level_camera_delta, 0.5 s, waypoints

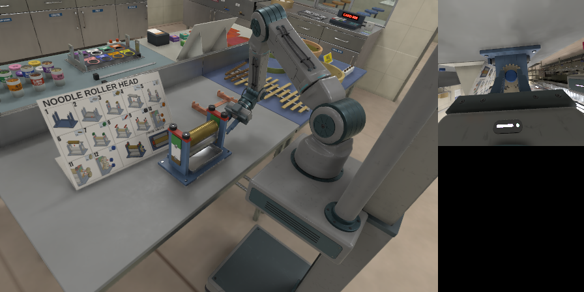R 101 644 908, -57 49 -66, 75 0 -66, 26. Base. Camera 717, 8 63 77, 99 -12 0

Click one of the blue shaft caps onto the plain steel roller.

R500501500500500500512 B500500501
